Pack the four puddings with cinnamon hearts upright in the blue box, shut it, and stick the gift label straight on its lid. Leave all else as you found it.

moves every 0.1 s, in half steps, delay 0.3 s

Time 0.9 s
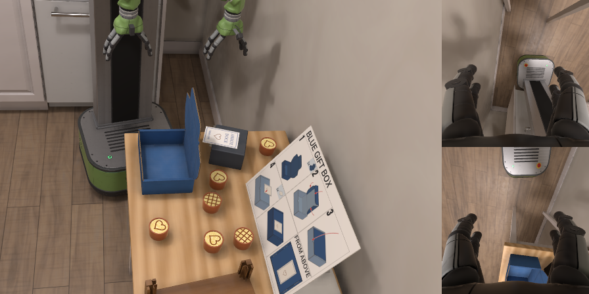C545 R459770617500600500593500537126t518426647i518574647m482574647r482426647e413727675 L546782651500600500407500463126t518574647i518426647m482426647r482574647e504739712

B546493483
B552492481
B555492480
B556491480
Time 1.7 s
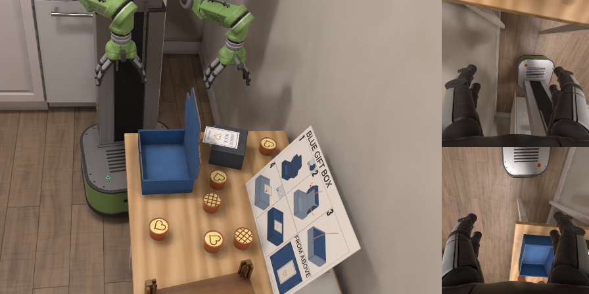C545 R457771577500600500596500528126t518426647i518574647m482574647r482426647e417727640 L547782602500600500404500472126t518574647i518426647m482426647r482574647e511739668

B525496491
B514498495
hold
hold
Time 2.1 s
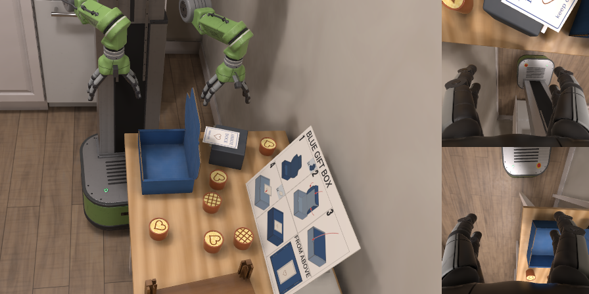C545 R455771561500600501597500524126t518426647i518574647m482574647r482426647e417727627 L546782583500600501403500476126t518574647i518426647m482426647r482574647e513739651

hold
hold
hold
hold
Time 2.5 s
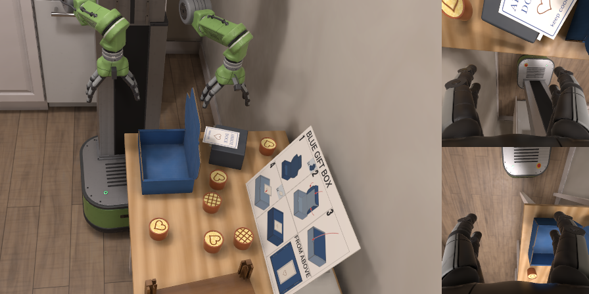C545 R455770562500600500597500524126t518426647i518574647m482574647r482426647e417727626 L545781583500600500403500476126t518574647i518426647m482426647r482574647e513739649

hold
hold
hold
hold
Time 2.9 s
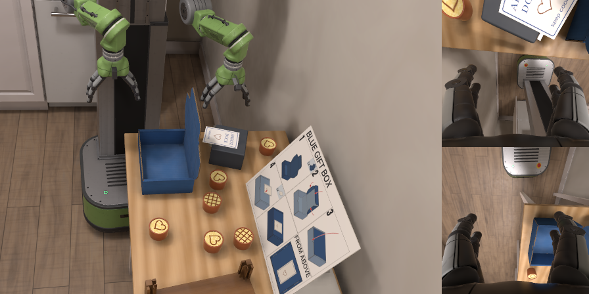C545 R455771561500600500597500524126t518426647i518574647m482574647r482426647e417727625 L546782582500600500403500477126t518574647i518426647m482426647r482574647e513739649

Rt500505500i500495500m500495500r500505500 L508498497500510500500t500495500i500505500m500505500r500495500
Rt500510500i500490500m500490500r500510500 L518500488501522498500t500489500i500511500m500511500r500489500
Rt500511500i500489500m500489500r500511500 L536498477502542496500t500488500i500512500m500512500r500488500
Rt500510500i500489500m500489500r500511500 L550498470502562495500t500490500i500511500m500511500r500489500
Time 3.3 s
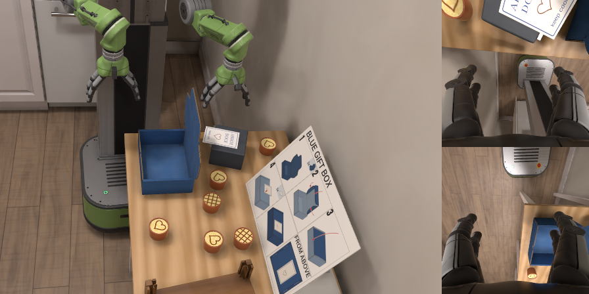C545 R455770561500600500597500524126t518427647i518572647m482572647r482428647e417727625 L546782582500600500402500479126t518573647i518427647m482427647r482573647e513740648

Rt500507500i500489500m500489500r500511500 L562498464502576495500t500493500i500511500m500511500r500489500
Rt500506500i500489500m500489500r500511500 L569498462503582493500t500495500i500511500m500511500r500489500
Rt500505500i500489500m500489500r500511500 L572496459503584493500t500495500i500511500m500511500r500489500
Rt500506500i500489500m500489500r500511500 L571496461505584493500t500494500i500511500m500511500r500489500
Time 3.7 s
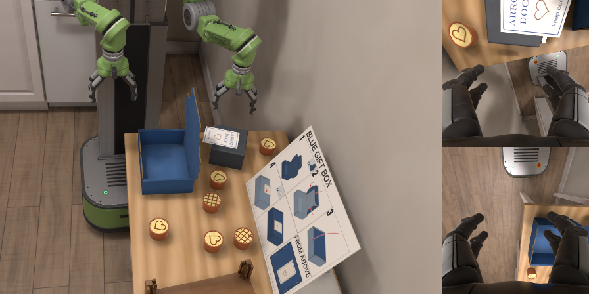C545 R455771561500600500597500524101t518441647i518558647m482558647r482442647e417727625 L556782576503600501402503521100t518559647i518442647m482442647r482558647e518741639

Rt500507500i500489500m500489500r500511500 L571496461507584494500t500493500i500511500m500511500r500489500
Rt500508500i500489500m500489500r500511500 L570500461508584492500t500492500i500504500m500504500r500496500
Rt500509500i500496500m500496500r500504500 L564504463508578492500t500491500i500505500m500505500r500495500
Rt500509500i500496500m500496500r500504500 L556508468507568494500t500491500
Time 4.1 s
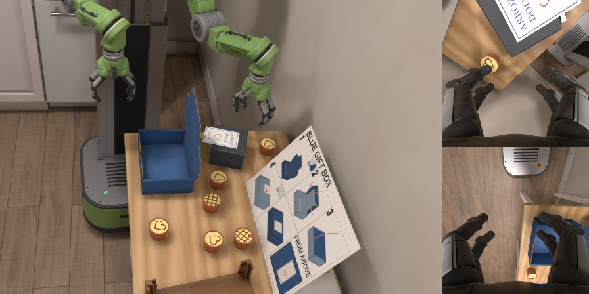C545 R455770561500600500597500524080t518448647i518545647m482545647r482455647e417727626 L572781567508600502434504575080t518551647i518456647m482456647r482544647e527743627

Rt500509500 L540508478504550495500t500501500i500506500m500506500r500494500
Rt500500499i500493499m500493499r500507499 L523506488502530496500t500491499i500519497m500519497r500481497
Rt500508498i500481496m500481496r500519496 L509502495501514498500t500499500i500501500m500501500r500499500
Rt500502500i500498500m500498500r500502500 Lt500488498i500509498m500509498r500491498
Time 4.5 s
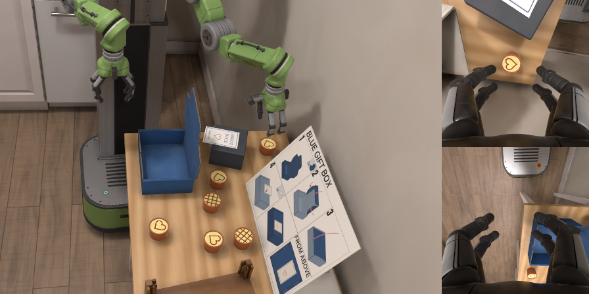C545 R455771561500600500597500524063t518460647i518539647m482539647r482461647e417727626 L585783559512599503477500597066t518542647i518460647m482460647r482540647e535742619

Ri500505501m500505501r500495501 Lt500501500i500490501m500490501r500510501
Rt500499501
hold
L499500502
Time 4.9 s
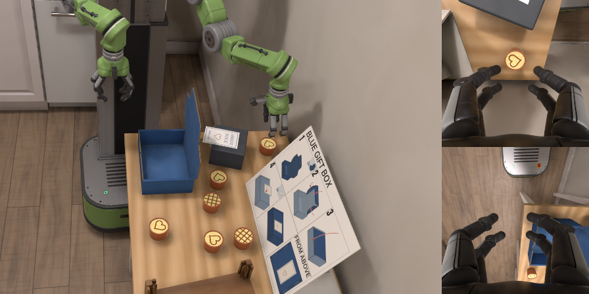C545 R455771561500600500597500524053t518463647i518532646m482532646r482468646e417727626 L586784559513599503483500599050t518535646i518469646m482469646r482531646e535742618

Li500499500m500499500r500501500
hold
hold
hold
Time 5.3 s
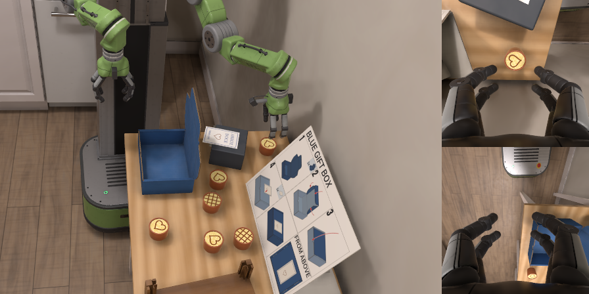C545 R455771561500600500597500524058t518463647i518536647m482536647r482464647e417727626 L586784559513599503483500599063t518539647i518461647m482461647r482539647e535743618

L497496503
R497498503
hold
L497498501
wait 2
L499510502
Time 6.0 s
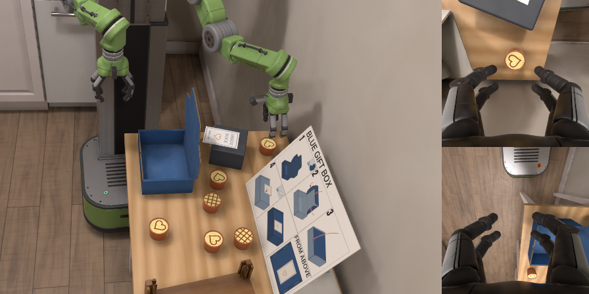C545 R455770561500600500597500524058t518463647i518536647m482536647r482464647e417727626 L586784559513599503483500599063t518539647i518461647m482461647r482539647e535743618

L497524501
L497540503
L497552501
L497558501
L497556501
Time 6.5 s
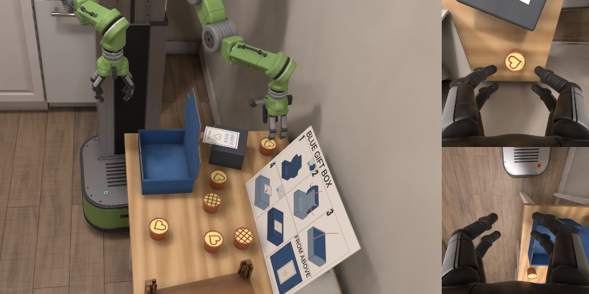C545 R455770561500600500597500524058t518463647i518536647m482536647r482464647e417727626 L586787559513599503483500599063t518539647i518461647m482461647r482539647e534744619

L497548503
L498536504
L499526502
L499520502
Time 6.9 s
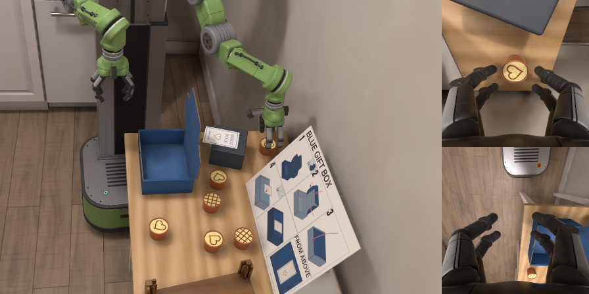C545 R455770561500600500597500524058t518463647i518536647m482536647r482464647e417727626 L586800559513599503483499599063t518539647i518461647m482461647r482539647e534746620

L497512501
hold
hold
hold
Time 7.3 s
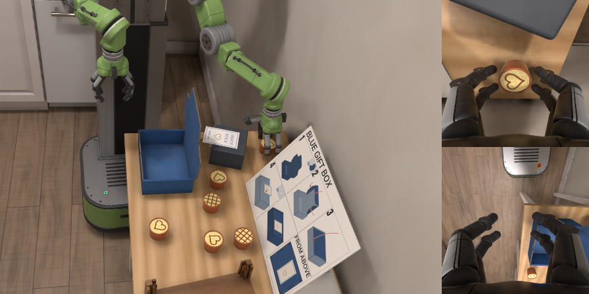C545 R455770561500600500597500524058t518463647i518536647m482536647r482464647e417727626 L586805559513599503483500599063t518539647i518461647m482461647r482539647e533747620

Lt500494500i500506500m500506500r500494500
Lt500489500i500511500m500511500r500489500
Lt500488500i500512500m500512500r500488500
Lt500499500i500502500m500502500r500498500
Lt500497499i500506499m500506499r500494499
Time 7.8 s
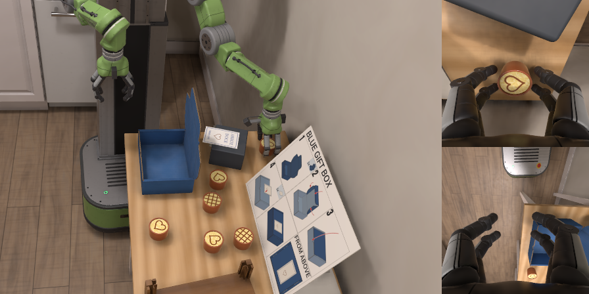C545 R455770561500600500597500524058t518463647i518536647m482536647r482464647e417727626 L586806559513599503483500599053t518534647i518465647m482465647r482535647e533747620

Lt500493498i500510497m500511497r500489497
Lt500491498i500513497m500514497r500486497
hold
Lr500488497
hold
L499490502
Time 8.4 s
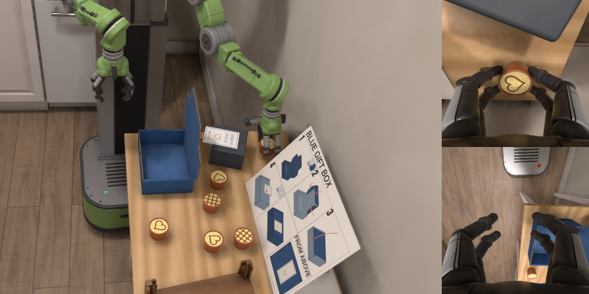C545 R455770561500600500597500524058t518463647i518536647m482536647r482464647e417727626 L586806559513599503483500599040t519528646i518472646m482472646r482529646e533747620

L499476502
L496454498
L493430495
L485412480498500499500
L471404457499500497500
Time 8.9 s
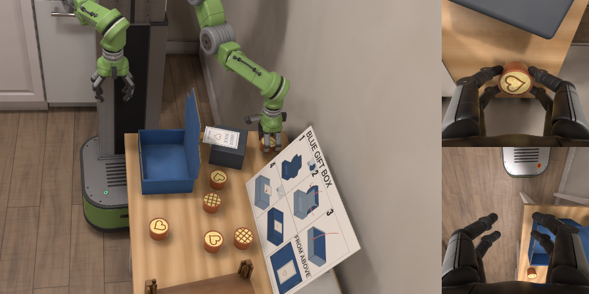C545 R455770561500600500597500524058t518463647i518536647m482536647r482464647e417727626 L586801558513599502483500599040t519528646i518472646m482472646r482529646e533747620

L455406432499500497500
L446414418499500497500e498458436
L442424407499500497500e495454430
L438432401498500499500e492448424
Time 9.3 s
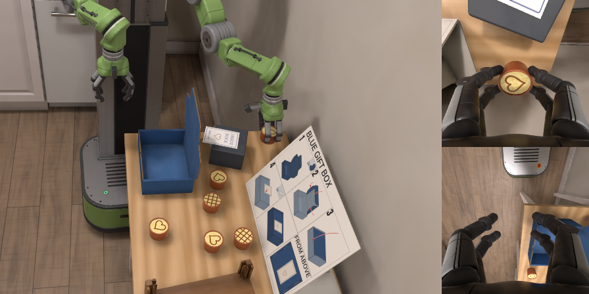C545 R455770561500600500597500524058t518463647i518536647m482536647r482464647e417727626 L580782550515599501483501599040t519528646i518472646m482472646r482529646e533740614

L436436402498500499500
L435440404
L433440403496500500500
L429444402
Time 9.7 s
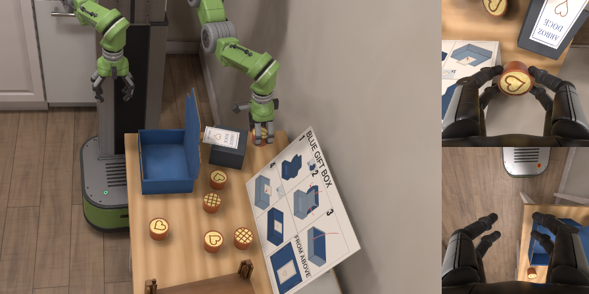C545 R455770561500600500597500524058t518463647i518536647m482536647r482464647e417727626 L568768529516599501483502599040t519528646i518472646m482472646r482529646e532730598

L423450405
L417452409
L407460418495500502500
L396468428
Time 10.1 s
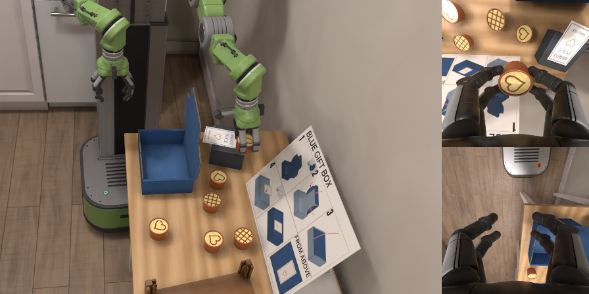C545 R454770561500600500597500524058t518463647i518536647m482536647r482464647e417727626 L553757507516599500483503598040t519528646i518472646m482472646r482529646e527713581

L388480447495502502500
L385492468495502502500
Re502498496 L394514493e448502495
L410534517
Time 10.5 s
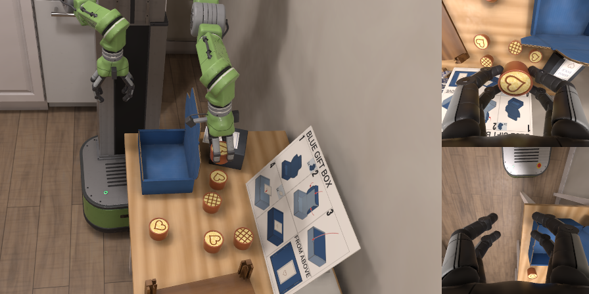C545 R454770561500600500597500524058t518463647i518536647m482536647r482464647e417727626 L531750491515599498483504598040t519528646i518472646m482472646r482529646e517695570

L431556542500500500500
L455572563502500501500
L476586581504500500500
L489592589506500501500
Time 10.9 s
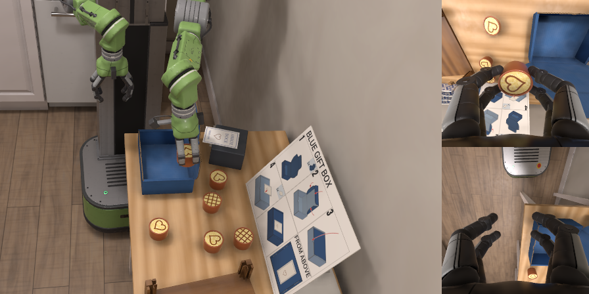C545 R454770561500600500597500524058t518463647i518536647m482536647r482464647e417727626 L511757493515599497483506598040t519528646i518472646m482472646r482529646e507703572

L497586586506500501500
L503574573506500501500
L505556554
L503538538
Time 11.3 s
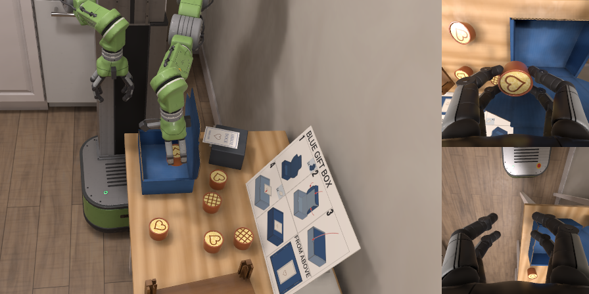C545 R454770561500600500597500524058t518463647i518536647m482536647r482464647e417727626 L508776511515599500483502599040t519528646i518472646m482472646r482529646e506724587

L501520522
L500508511503500499500
hold
hold
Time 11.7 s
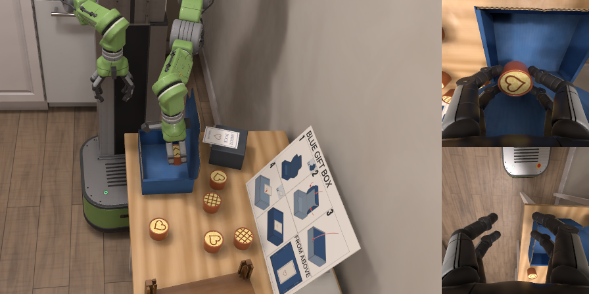C545 R454770561500600500597500524058t518463647i518536647m482536647r482464647e417727626 L508785519515599502483501599040t519528646i518472646m482472646r482529646e507732595

hold
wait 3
L504498502
hold
hold
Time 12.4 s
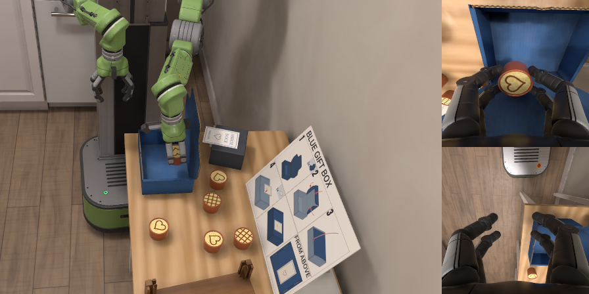C545 R454770561500600500597500524058t518463647i518536647m482536647r482464647e417727626 L508786519515599503483500599040t519528646i518472646m482472646r482529646e506731594

hold
L503512503499500502500e502494505
L507530505498500504500e507500505
L508548506
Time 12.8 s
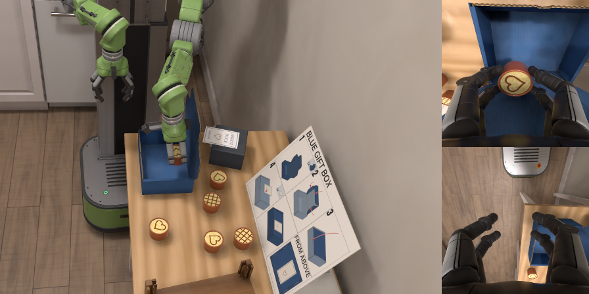C545 R454770561500600500597500524058t518463647i518536647m482536647r482464647e417727626 L509786519515599503483500599040t519528646i518472646m482472646r482529646e507731594

L507560505
L506558502
L504552502
L501538503
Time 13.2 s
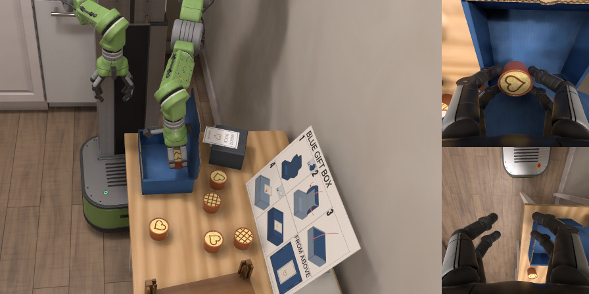C545 R454770561500600500597500523058t518463647i518536647m482536647r482464647e417727626 L510794520514599503483500599040t519528646i518472646m482472646r482529646e508733595

L499522502
L500508504
L500502504
L501498503499500502500
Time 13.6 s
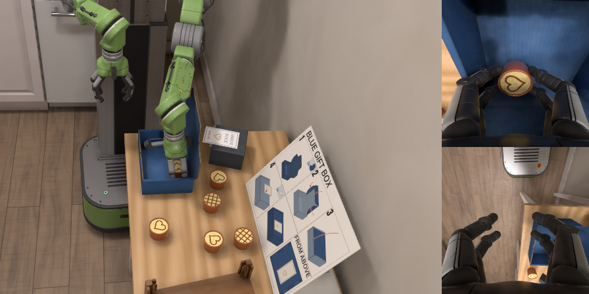C545 R454770561500600500597500524058t518463647i518536647m482536647r482464647e417727626 L510804520514599503483500599040t519528646i518472646m482472646r482529646e508734595

hold
L499498502
hold
hold
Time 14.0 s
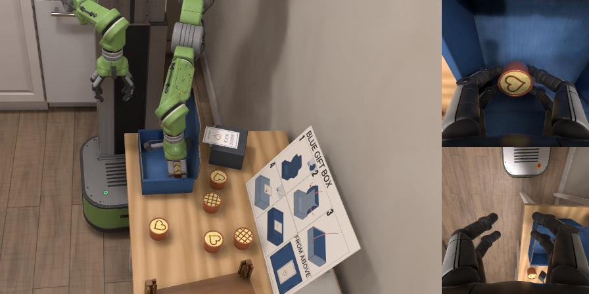C545 R454770561500600500597500524058t518463647i518536647m482536647r482464647e417727626 L510805520513599502483500599040t519528646i518472646m482472646r482529646e508734595

Lt500496499i500505499m500506499r500494499
Lt500499500i500501500m500501500r500499500
Lt500501500i500499500m500499500r500501500
Lt500502500i500499500m500499500r500502500
Lt500502500i500498500m500498500r500502500
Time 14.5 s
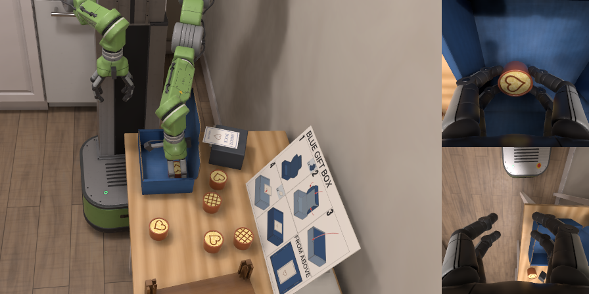C545 R454770561500600500597500524058t518463647i518536647m482536647r482464647e417727626 L510805520513599502483500599042t519529646i518471646m482470647r482530647e508734595

Lt500503500i500497500m500497500r500503500
Lt500503500i500497500m500497500
Lt500502500
Li500498500
Lt500501500m500499500r500501500
L501490503
L501474503
L499454502
L498432499
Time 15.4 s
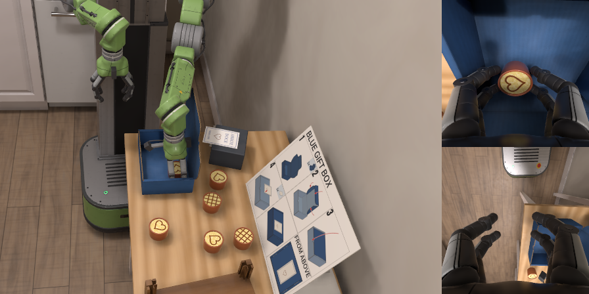C545 R454770561500600500597500524058t518463647i518536647m482536647r482464647e417727626 L510805520513599502483500599050t519533646i518467646m482467647r482533647e508734595

L493416486500506500500
L486406463501516498500
L480402441503528499500
L477402422503538499500
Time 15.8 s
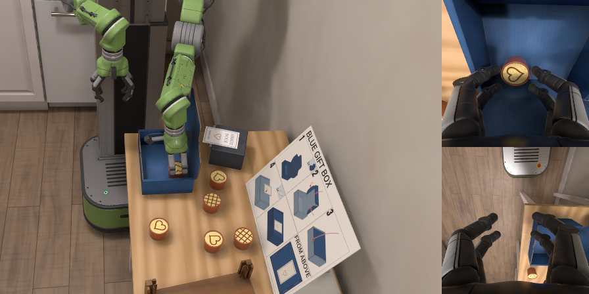C545 R454770561500600500597500524058t518463647i518536647m482536647r482464647e417727626 L510794519513599502484501599051t519534646i518467646m482466647r482534647e508731595

L486404413502546501500
L500406410499554502500
L524416421497560501500
L550428435497566501500
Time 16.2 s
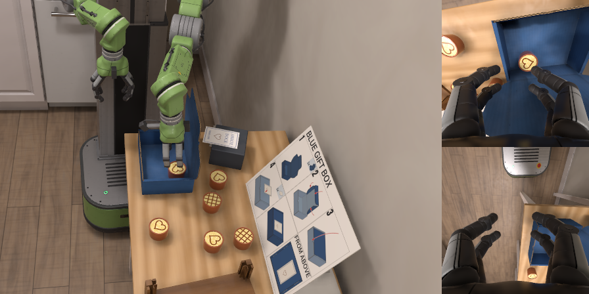C545 R454770561500600500597500524058t518463647i518536647m482536647r482464647e417727626 L506773505514599500507499600051t519534646i518467646m482466647r482534647e505714580

L578448456497568503500
L602468477494570504500
L616494498494574504500
L623514519492576503500
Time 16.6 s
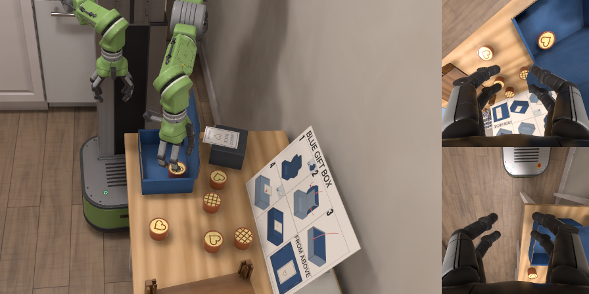C545 R454770561500600500597500524058t518463647i518536647m482536647r482464647e417727626 L513757488512599494550499586051t519534646i518467646m482466647r482534647e510696569

L611534540491574500500
L586552557491572500500
L554566572492572499500
L526580586493574497500
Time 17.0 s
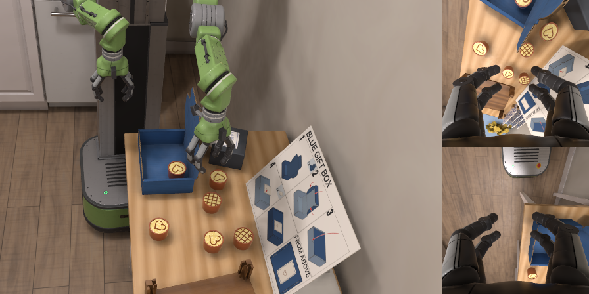C545 R454770561500600500597500524058t518463647i518536647m482536647r482464647e417727626 L537757489503599486588504548051t519534646i518467646m482466647r482534647e525707575

L502582586493570495500
L486574577494560493500
L481558559496544494500
L485538539499528497500
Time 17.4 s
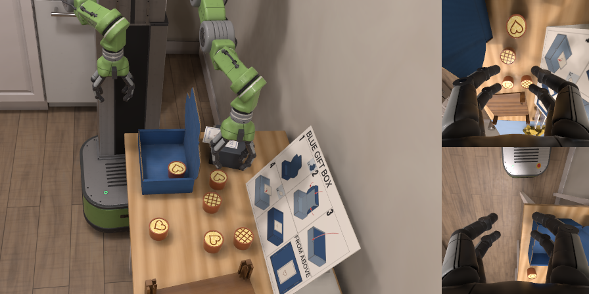C545 R455770561500600500597500524058t518463647i518536647m482536647r482464647e417727626 L547772504495598480600504495051t519534646i518467646m482466647r482534647e529729592

L491520520500516500500
L497508507500506500500
hold
hold
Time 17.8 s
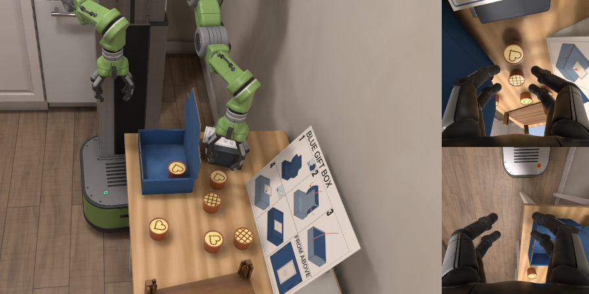C545 R454770561500600500597500524058t518463647i518536647m482536647r482464647e417727626 L544783515492597479594500467051t519534646i518467646m482466647r482534647e527737601

hold
hold
L498510504t500506500i500494500m500494500r500506500
L499524506
L499542506
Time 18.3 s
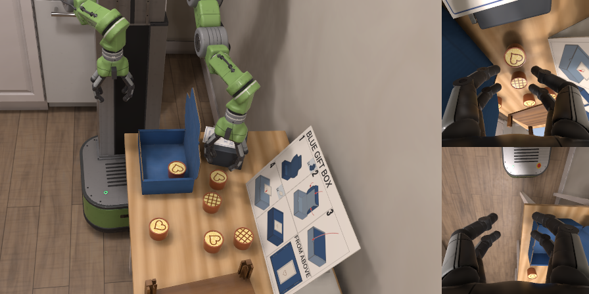C545 R454770561500600500597500524058t518463647i518536647m482536647r482464647e417727626 L544784515492597479594500465051t519534646i518467646m482466647r482534647e527738601

L499554506
L500556504
L500554504
L498546504
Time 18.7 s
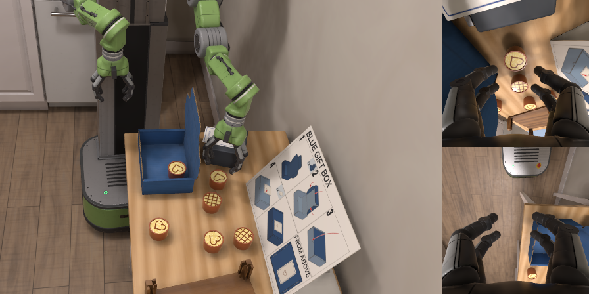C545 R454770561500600500597500524058t518463647i518536647m482536647r482464647e417727626 L544791516492598480594501465062t519539646i518461646m482461647r482539647e527740602

L498536504
L499526502
L499520502
hold
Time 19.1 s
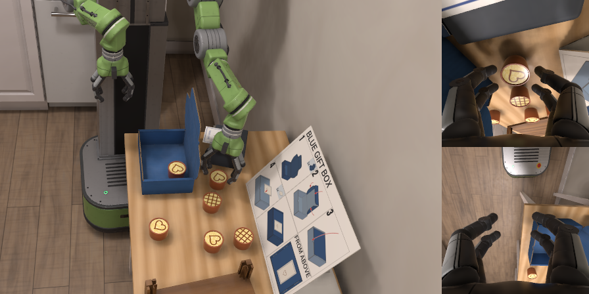C545 R454770561500600500597500524058t518463647i518536647m482536647r482464647e417727626 L544802516492598480594501465063t519540646i518461646m482461647r482539646e526741603

L499502502
hold
hold
Lt500497500i500503500m500503500r500497500
